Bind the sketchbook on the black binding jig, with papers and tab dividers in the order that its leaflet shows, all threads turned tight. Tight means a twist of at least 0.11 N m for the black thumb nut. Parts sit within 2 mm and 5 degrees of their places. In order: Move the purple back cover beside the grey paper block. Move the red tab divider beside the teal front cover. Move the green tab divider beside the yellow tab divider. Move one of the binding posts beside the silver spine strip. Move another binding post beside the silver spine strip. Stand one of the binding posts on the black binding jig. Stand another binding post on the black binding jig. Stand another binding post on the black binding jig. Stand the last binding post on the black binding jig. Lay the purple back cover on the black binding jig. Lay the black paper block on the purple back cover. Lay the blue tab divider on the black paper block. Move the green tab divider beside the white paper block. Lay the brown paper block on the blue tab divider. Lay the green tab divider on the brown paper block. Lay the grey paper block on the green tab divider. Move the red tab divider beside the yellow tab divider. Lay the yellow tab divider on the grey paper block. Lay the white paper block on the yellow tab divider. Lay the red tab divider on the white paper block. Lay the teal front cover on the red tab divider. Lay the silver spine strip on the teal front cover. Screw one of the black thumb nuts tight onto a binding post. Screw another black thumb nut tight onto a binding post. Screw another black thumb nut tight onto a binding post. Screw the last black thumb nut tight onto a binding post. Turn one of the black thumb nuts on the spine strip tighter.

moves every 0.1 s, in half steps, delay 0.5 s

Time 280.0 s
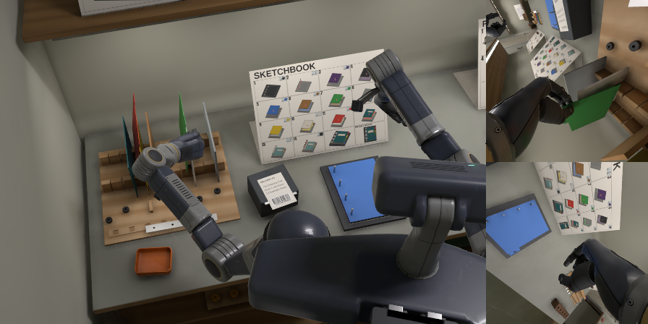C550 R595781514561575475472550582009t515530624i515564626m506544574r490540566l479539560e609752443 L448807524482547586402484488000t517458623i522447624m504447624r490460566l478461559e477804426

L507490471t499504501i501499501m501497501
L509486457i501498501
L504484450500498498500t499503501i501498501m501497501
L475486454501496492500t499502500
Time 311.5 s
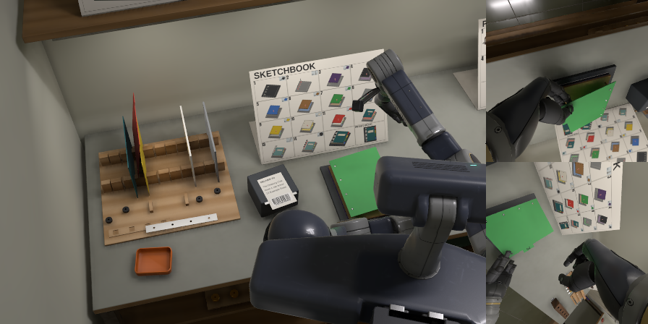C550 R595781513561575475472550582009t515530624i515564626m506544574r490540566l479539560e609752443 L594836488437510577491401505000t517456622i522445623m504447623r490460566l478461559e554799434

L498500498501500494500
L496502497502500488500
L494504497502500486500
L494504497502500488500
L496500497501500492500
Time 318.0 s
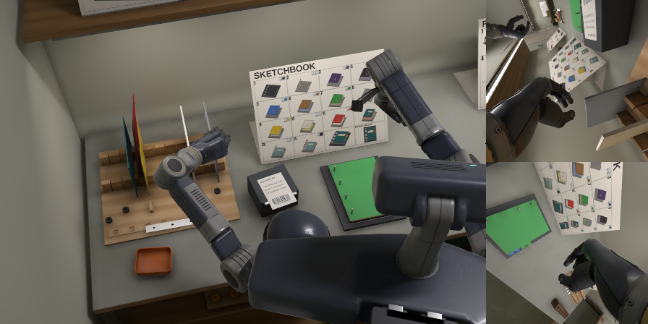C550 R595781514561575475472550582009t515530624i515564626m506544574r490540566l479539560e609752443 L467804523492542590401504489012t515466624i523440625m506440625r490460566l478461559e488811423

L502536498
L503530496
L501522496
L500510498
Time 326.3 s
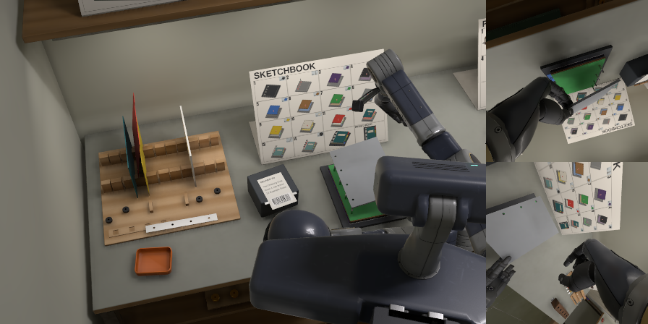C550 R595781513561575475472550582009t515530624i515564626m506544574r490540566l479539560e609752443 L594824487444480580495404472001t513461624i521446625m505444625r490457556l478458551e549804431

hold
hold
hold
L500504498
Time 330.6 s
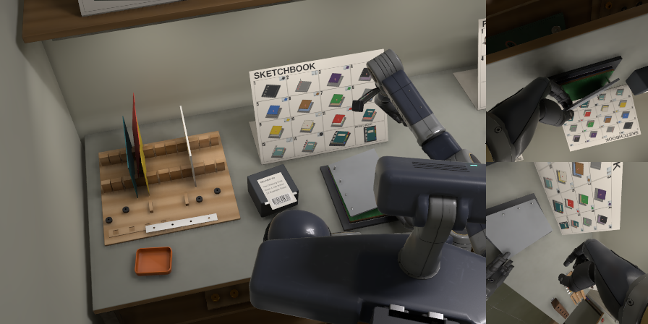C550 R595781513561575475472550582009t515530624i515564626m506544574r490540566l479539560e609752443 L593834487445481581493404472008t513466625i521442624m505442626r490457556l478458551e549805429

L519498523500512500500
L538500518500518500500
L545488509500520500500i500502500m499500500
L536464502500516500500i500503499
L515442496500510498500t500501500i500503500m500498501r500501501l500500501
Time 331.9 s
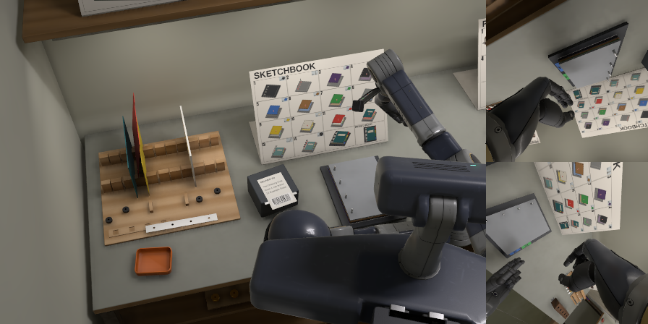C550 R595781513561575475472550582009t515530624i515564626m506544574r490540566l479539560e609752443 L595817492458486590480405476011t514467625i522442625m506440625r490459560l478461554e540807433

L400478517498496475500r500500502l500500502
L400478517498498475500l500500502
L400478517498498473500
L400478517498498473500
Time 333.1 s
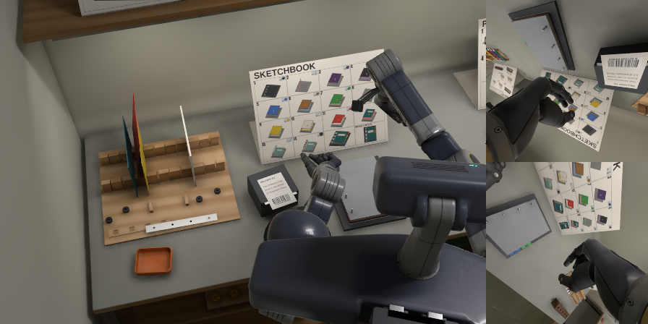C550 R595781513561575475472550582009t515530624i515564626m506544574r490540566l479539560e609752443 L527805505456521587430431481012t515467625i524440625m506440625r490460566l478461559e509822404

L401480513497498479500
L401480511497498481500
L401482509497498483500
L399482508498498486500
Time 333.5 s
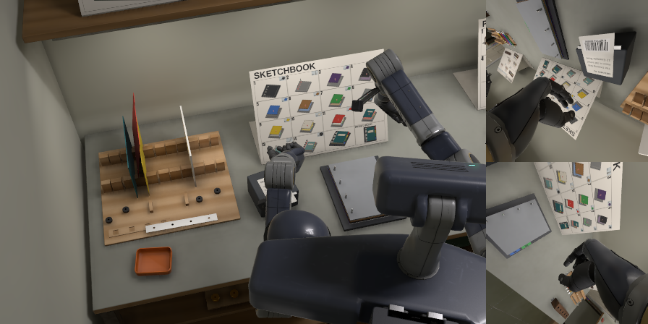C550 R595781514561575475472550582009t515530624i515564626m506544574r490540566l479539560e609752443 L505801509460531586418446481012t515467625i524440625m506440625r490460566l478461559e504820409

L397482508500500488500
L398482506500500490500
L400484504498498489500
L400484504498498489500
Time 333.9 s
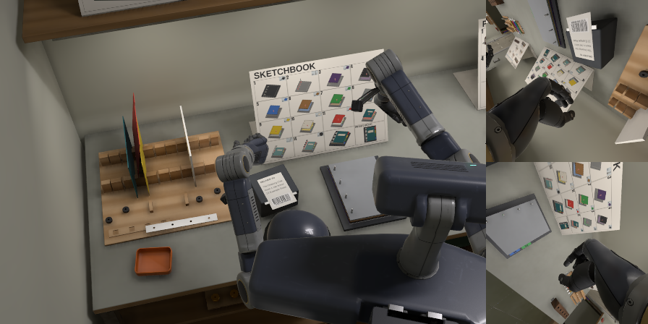C550 R595781514561575475472550582009t515530624i515564626m506544574r490540566l479539560e609752443 L482797512464539585411458481012t515467625i524440625m506440625r490460566l478461559e494816416

L398484504500498490500
L398484504499498492500
L398484504499500492500
L400484506500500490500
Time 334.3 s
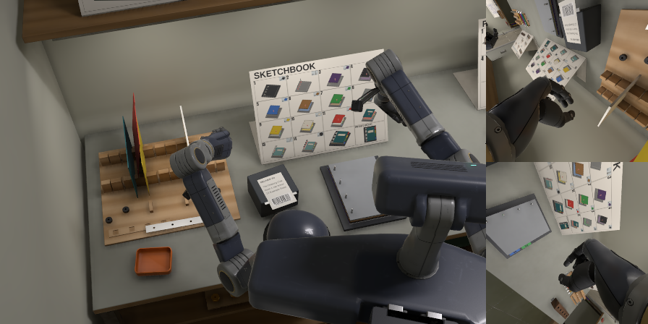C550 R595781514561575475472550582009t515530624i515564626m506544574r490540566l479539560e609752443 L460794514467543584408467481012t515467625i524440625m506440625r490460566l478461559e483810422

L400484506500498490500
L415494513499498494500
L439512525499498496500
L463524531
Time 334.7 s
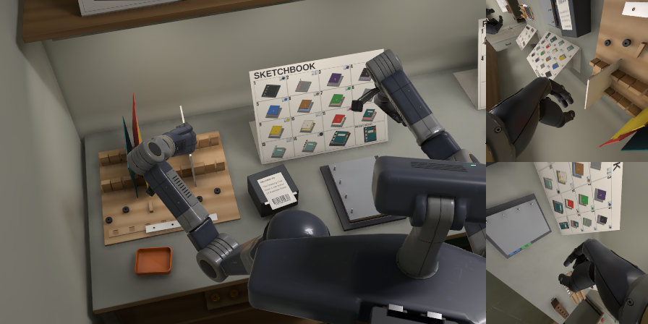C550 R595781514561575475472550582009t515530624i515564626m506544574r490540566l479539560e610752443 L437791516471546584405474481012t515467625i524440625m506440625r490460566l478461559e471799427

L483524528
L495516519
hold
hold
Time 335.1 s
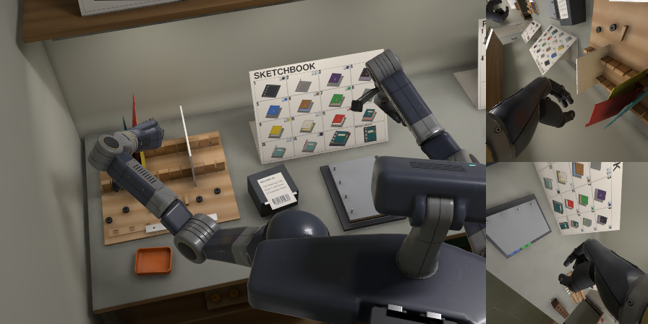C550 R595781513561575475472550582009t515530624i515564626m506544574r490540566l479539560e610752443 L418791520473549583404480481012t515467625i524440625m506440625r490460566l478461559e461784431

hold
hold
hold
hold
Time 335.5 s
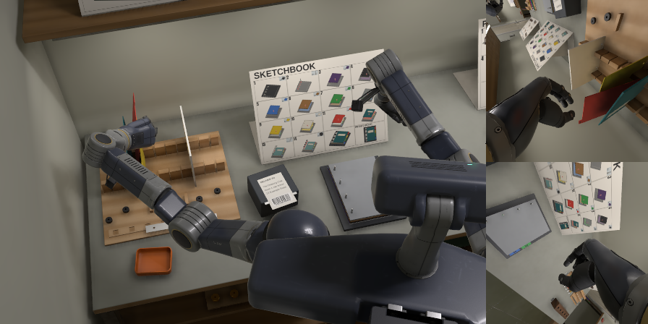C550 R595781514561575475472550582009t515530624i515564626m506544574r490540566l479539560e610752443 L415794525473549583404480481012t515467625i524440625m506440625r490460566l478461559e460779433

hold
L505498497
L505496497
L505496497
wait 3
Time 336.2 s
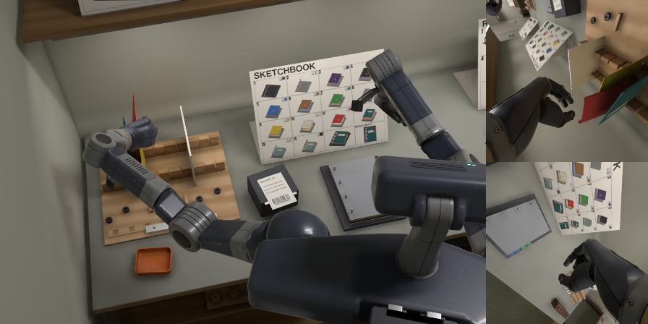C550 R595781514561575475472550582009t515530624i515564626m506544574r490540566l479539560e610752443 L415794525473549583404479480012t515467625i524440625m506440625r490460566l478461559e461780433

L501508496
L501518494
L499528494
L497534493
L495536495
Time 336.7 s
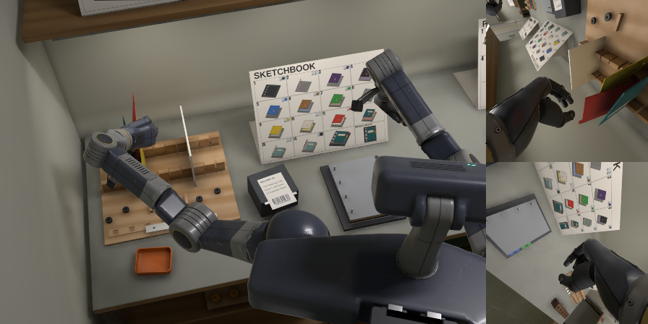C550 R595781514561575475472550582009t515530624i515564626m506544574r490540566l479539560e610752443 L416794525473549583404479480012t515467625i524440625m506440625r490460566l478461559e461780433

L495536495
L497528495
L499522496
L501510496
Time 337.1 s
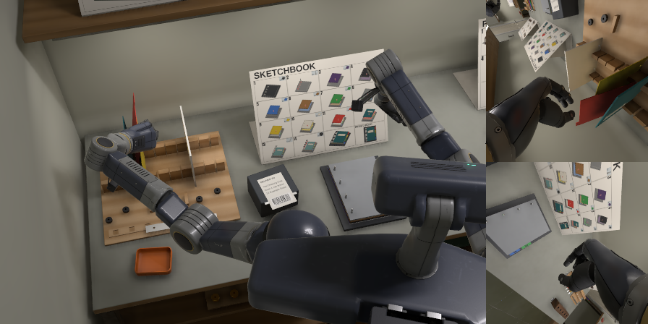C550 R595781514561575475472550582009t515530624i515564626m506544574r490540566l479539560e610752443 L415800524473549583404479481012t515467625i524440625m506440625r490460566l478461559e461782432

hold
hold
L503498496t503482495i497512495m498508498
hold
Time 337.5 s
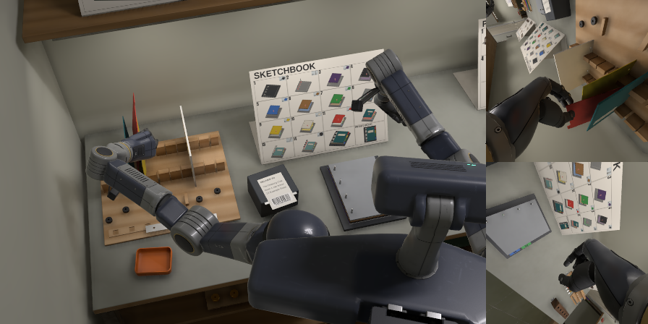C550 R595781514561575475472550582009t515530624i515564626m506544574r490540566l479539560e610752443 L414807524473549583404480480012t515467625i524440625m506440625r490460566l478461559e461782432

Li498512495m498507499
Lt503484494i499512494m499504499
Lt504478491m500507499
Lt504476489m501509497
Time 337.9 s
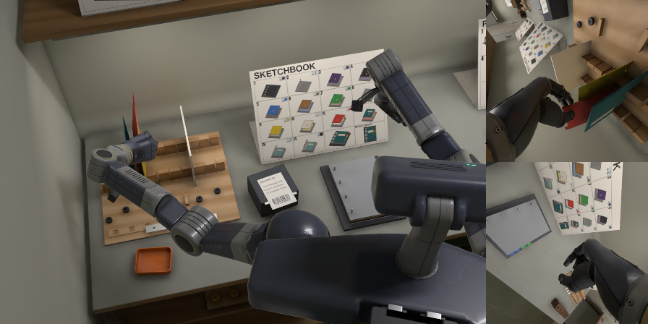C550 R595781514561575475472550582009t515530624i515564626m506544574r490540566l479539560e610752443 L414808524473549583404479480007t515464624i523442624m506441625r490460566l478461559e461782432

Lt504474487
Lt504473486m501511494
Lm501512493
hold
hold
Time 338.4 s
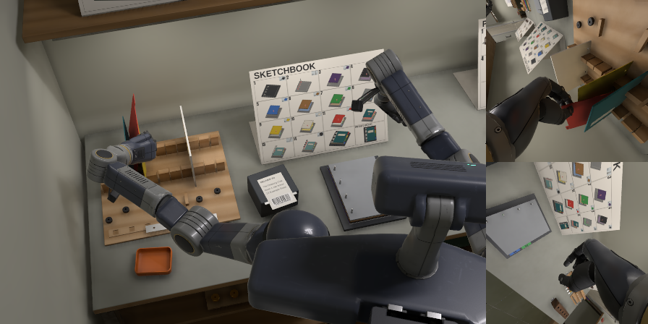C550 R595781514561575475472550582009t515530624i515564626m506544574r490540566l479539560e610752443 L414808524473549583404479480000t516457623i522447622m504445625r490460566l478461559e461782432

L499484496501500496500
L497466495501500492500
L497442491502500490500
L498424489504500490500
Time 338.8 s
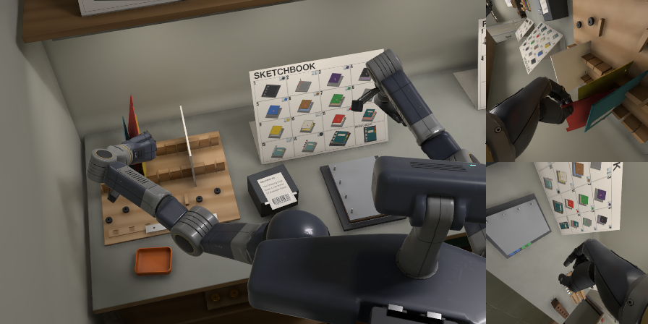C550 R595781514561575475472550582009t515530624i515564626m506544574r490540566l479539560e610752443 L414808524473549583404479480000t517457623i523446623m505446625r490460566l478461559e461782432

L500410488503500492500
L504402488501502494500
L504400488501502494500
L510408487503500494500
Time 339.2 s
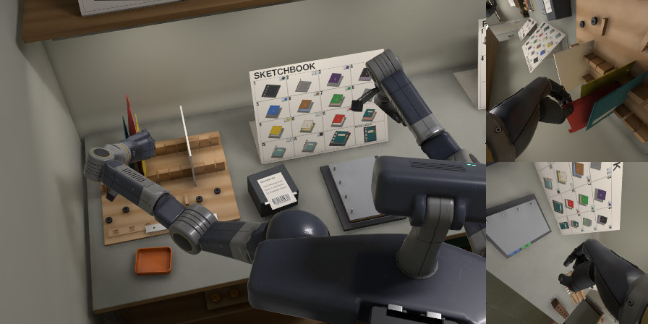C550 R595781514561575475472550582009t515530624i515564626m506544574r490540566l479539560e610752443 L413804523475550583403483480000t518456623i523445623m506446625r490460566l478461559e459779433

L539438486504500488500e503514496
L565476484504500485500
L553524486502500488500
L528558492501500492500
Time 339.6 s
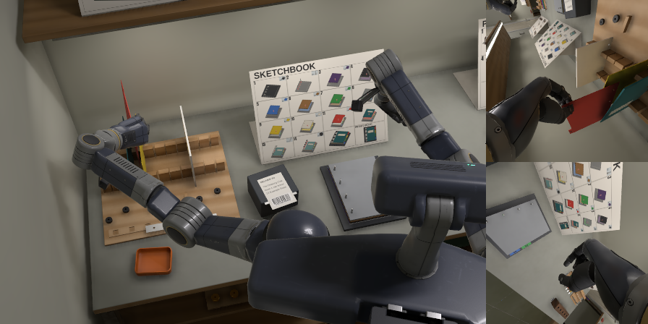C550 R595781514561575475472550582009t515530624i515564626m506544574r490540566l479539560e610752443 L413784522478550584402489481000t518456623i523445623m506446625r490460566l478461559e457771434

L509576497
L502580498
L501578496
L501572496
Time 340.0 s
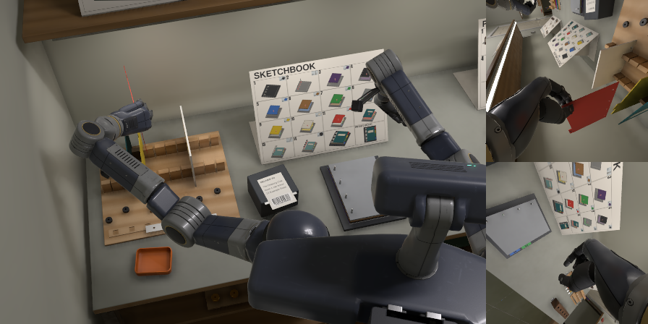C550 R595781513561575475472550582009t515530624i515564626m506544574r490540566l479539560e610752443 L422774519482550585402498480000t518456623i523445623m506446625r490460566l478461559e459779432

L501556496
L503536496
L503516496
hold
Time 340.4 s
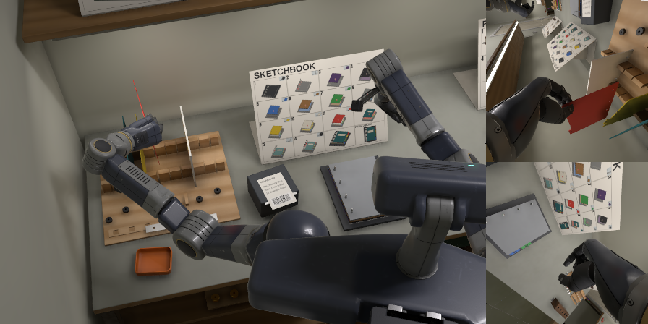C550 R595781514561575475472550582009t515530624i515564626m506544574r490540566l479539560e610752443 L423791519483550585402500480000t518456623i523445623m506446625r490460566l478461559e463787430

L500498498
hold
hold
hold
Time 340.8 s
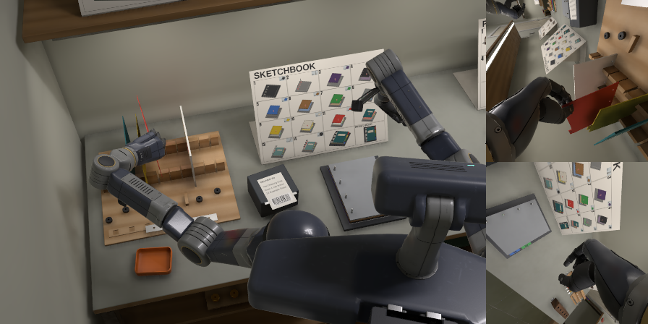C550 R595781514561575475472550582009t515530624i515564626m506544574r490540566l479539560e610752443 L423802518483550585402500480000t518456623i523445623m506446625r490460566l478461559e465790429

L502502490503506505500
L501508484507512507500
L499510482507514509500
L497508483507514509500
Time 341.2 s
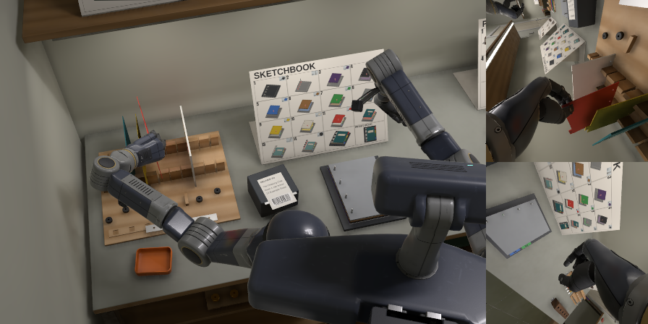C550 R595781514561575475472550582009t515530624i515564626m506544574r490540566l479539560e610752443 L423803519483550585402500480000t518456623i523445623m506446625r490460566l478461559e465790429

L500504490
hold
hold
hold
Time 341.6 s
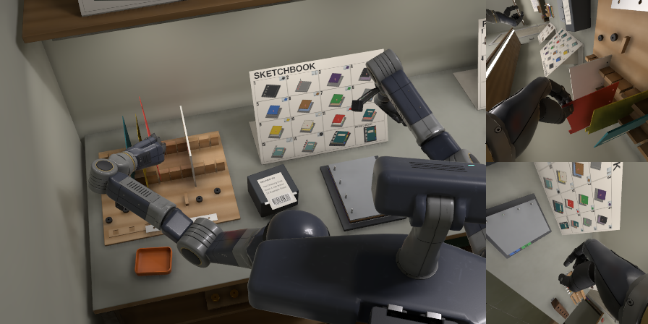C550 R595781514561575475472550582009t515530624i515564626m506544574r490540566l479539560e610752443 L423804516487547588401496487000t518456623i523445623m506446625r490460566l478461559e464789428

hold
hold
L501500496
L499504496
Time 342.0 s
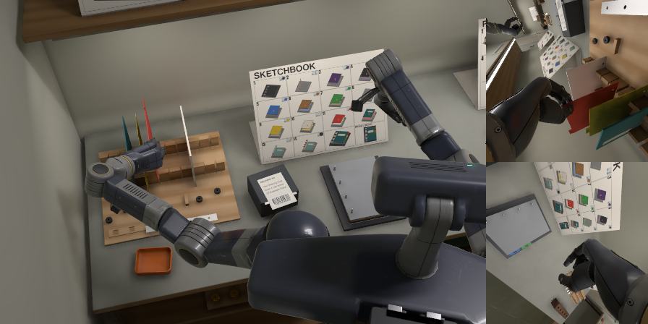C550 R595781514561575475472550582009t515530624i515564626m506544574r490540566l479539560e610752443 L423805516489545589401495491000t518456623i523445623m506446625r490460566l478461559e463789428

L499508496500502500500
L501508496
L501508496
L501510496
L503510496
L503508496
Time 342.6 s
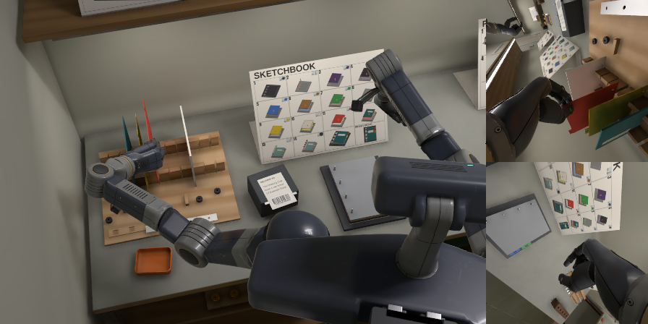C550 R595781514561575475472550582009t515530624i515564626m506544574r490540566l479539560e610752443 L422806515489545589401495491000t518456623i523445623m506446625r490460566l478461559e462788428

L504508499
L504508499502500502500
L505510497
L505508497500500502500
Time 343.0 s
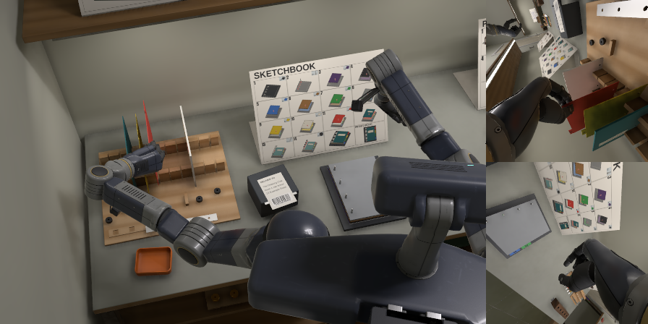C550 R595781514561575475472550582009t515530624i515564626m506544574r490540566l479539560e610752443 L422809515490545589400495492000t518456623i523445623m506446625r490460566l478461559e462788428

L504508499499500504500
L504508499
L505508497500500502500
L505508497500500502500
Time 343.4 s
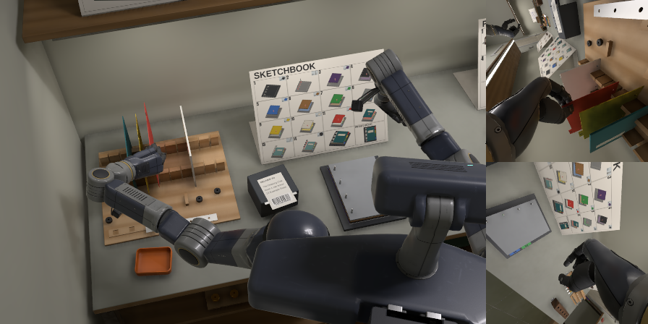C550 R595781514561575475472550582009t515530624i515564626m506544574r490540566l479539560e610752443 L422811515490545589401494492000t518456623i523445623m506446625r490460566l478461559e463789428

L504508499500500502500
L504508499500500502500
L505508497499500504500
L505508497
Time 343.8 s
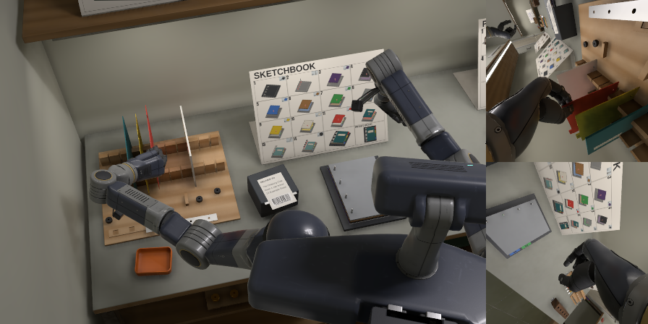C550 R595781514561575475472550582009t515530624i515564626m506544574r490540566l479539560e610752443 L423814515489545589401492492000t518456623i523445623m506446625r490460566l478461559e464790428

hold
hold
hold
L502498498t501484493i499508497m499501500
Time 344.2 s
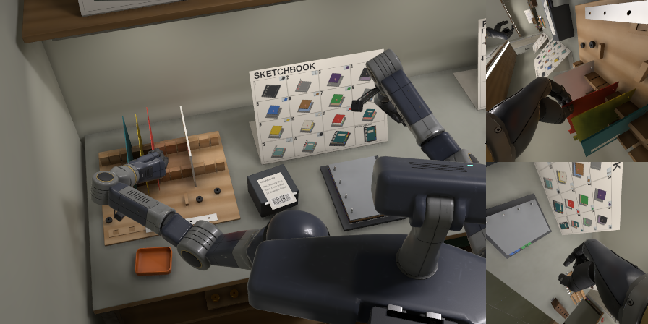C550 R595781514561575475472550582009t515530624i515564626m506544574r490540566l479539560e610752443 L423816515488545588401490492000t518456623i523445623m506446625r490460566l478461559e465791427

Lt500497499i500501500m500501500
Lt500501500i500499500m500499500
Lt500503500i500498500m500498499
Li500497499m500497499
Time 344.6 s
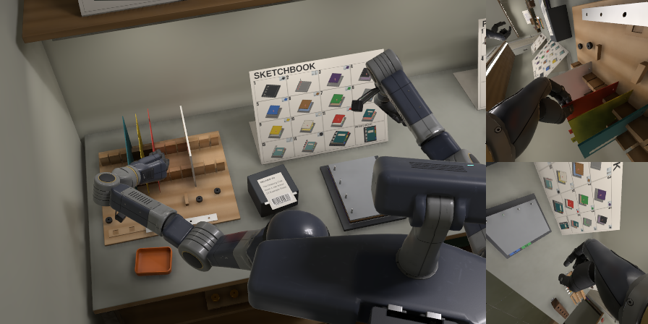C550 R595781514561575475472550582009t515530624i515564626m506544574r490540566l479539560e610752443 L423817515488545588401489492000t518456623i523445623m506446625r490460566l478461559e465792427

L503494496i500498500
L503484492500498500500t500501500m500499500
L504472486500496498500t499505501i500499502m500498501
L501458482501496496500t498506501m500498501
L497450481501494494500
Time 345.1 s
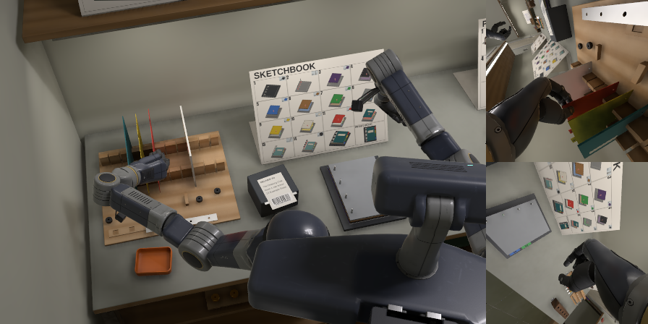C550 R595781514561575475472550582009t515530624i515564626m506544574r490540566l479539560e610752443 L423818516488545588401490492001t518459623i523443623m506444625r490460566l478461559e465792427

L478456486502490490500t498503501m501499500
L463468492500488488500
L460478498500490490500t499501500m500499500
L470486499499492494500
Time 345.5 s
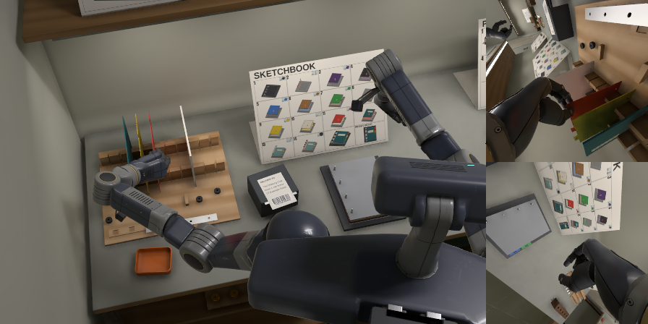C550 R595781514561575475472550582009t515530624i515564626m506544574r490540566l479539560e610752443 L424814514487546588401490490006t517462624i523440624m506442625r490460566l478461559e466793426

L484490497501494496500i501499501
hold
hold
hold
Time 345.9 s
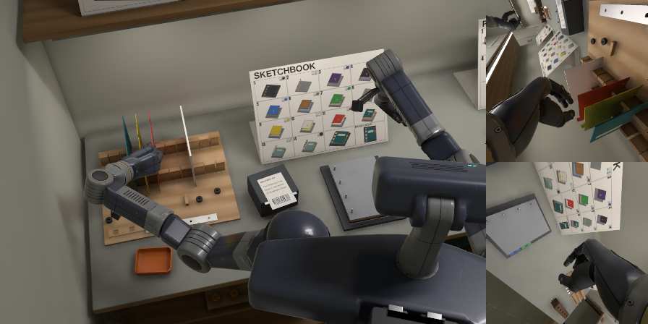C550 R595781513561575475472550582009t515530624i515564626m506544574r490540566l479539560e610752443 L418805512484547587402498483011t515466625i523440625m507440625r490460566l478461559e462789427

hold
L502508500500502502500
L504520501
L506530501500502502500
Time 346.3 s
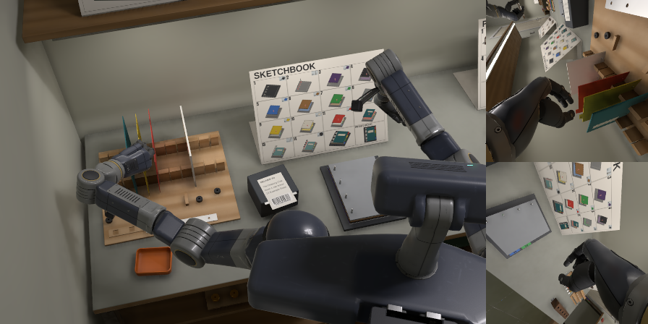C550 R595781514561575475472550582009t515530624i515564626m506544574r490540566l479539560e610752443 L414804512482547586402501479012t515466624i524439626m506440625r490460566l478461559e461787427

L506536501499502504500
L504536501
L502536498
L501530496
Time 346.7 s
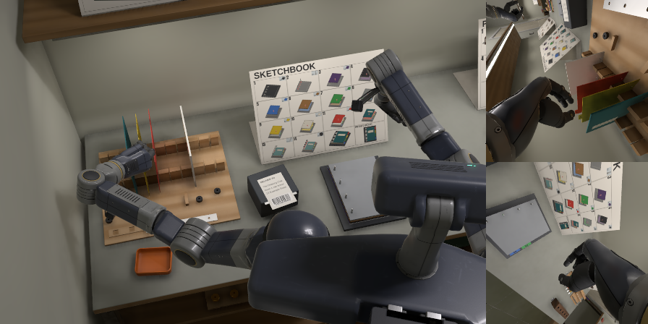C550 R595781514561575475472550582009t515530624i515564626m506544574r490540566l479539560e610752443 L414806513482547586402500480012t515466624i524439626m506440625r490460566l478461559e461787427

L501522496
L503510496
hold
hold
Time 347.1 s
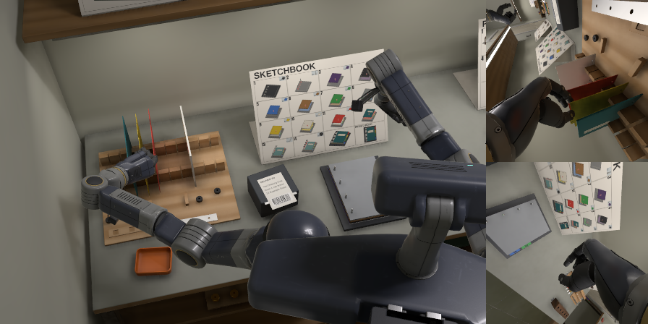C550 R595781514561575475472550582009t515530624i515564626m506544574r490540566l479539560e610752443 L415815513483547586402498481012t515466624i524439626m506440625r490460566l478461559e461788427

Lt501492499i497505499m498508498
Lt503483496i497513495
hold
Lt502488496i499511495m500503499
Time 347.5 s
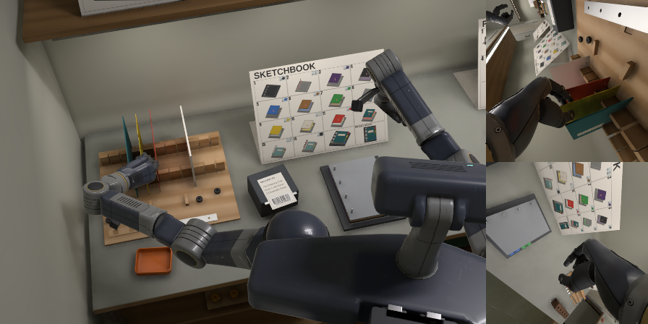C550 R595781514561575475472550582009t515530624i515564626m506544574r490540566l479539560e610752443 L415818513482547587402498481012t515466624i524439626m506440625r490460566l478461559e461788427

Lt503481492i498512494m500505499
Lt504475488m501507498
Lt504473486m501509497
Lt505472484m501510495
Lt505472484m500512494
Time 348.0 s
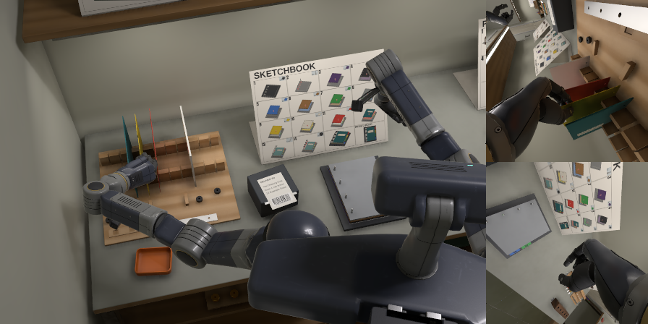C550 R595781514561575475472550582009t515530624i515564626m506544574r490540566l479539560e610752443 L415819513482547586402498481000t516458623i522446624m504446624r490460566l478461559e461788427

Li500513494m500512493
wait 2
L502482498
L502464498
L503440496
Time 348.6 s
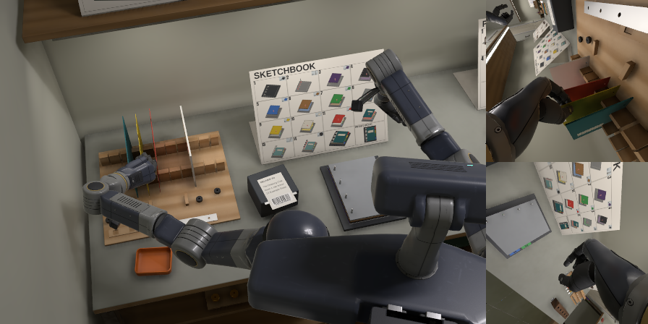C550 R595781514561575475472550582009t515530624i515564626m506544574r490540566l479539560e610752443 L415819513483547586402498481000t516456623i521446624m503446625r490460566l478461559e461788427

L503422494
L504408488e494490497
L505400481e489488494
L506396475
L508396475
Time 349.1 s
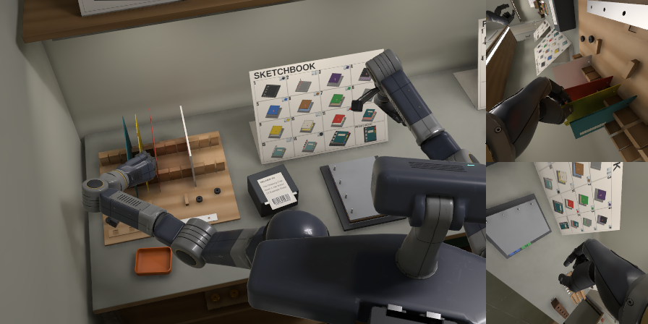C550 R595781514561575475472550582009t515530624i515564626m506544574r490540566l479539560e610752443 L415814513483547586402498481000t516456622i522446624m503446625r490460566l478461559e461787427

L518400475502500500500
L532412475501500504500
L564450480498500510500
L593490486498500514500
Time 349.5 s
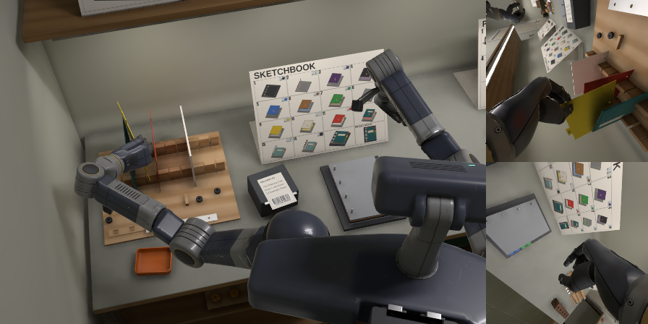C550 R595781514561575475472550582009t515530624i515564626m506544574r490540566l479539560e610752443 L415793511482547586402498481000t517455622i522444624m503447624r490460566l478461559e459785426

L607510491497500516500
L609514491497502516500
L609516489497502516500
L609518489497500516500
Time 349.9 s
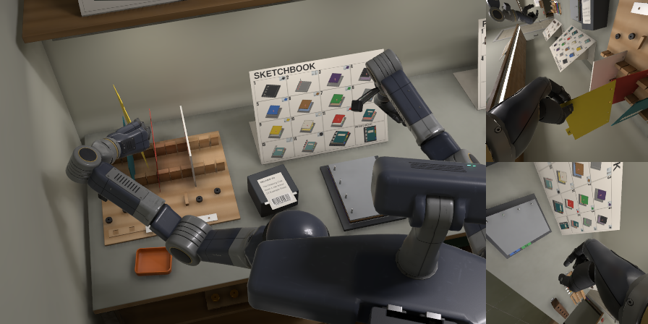C550 R595781514561575475472550582009t515530624i515564626m506544574r490540566l479539560e610752443 L420774505481547586402495481000t517455622i522444624m503447624r490460566l478461559e460786427

L609516489497500516500
L607516489496502515500
L605520490495502517500
L605522490497502520500
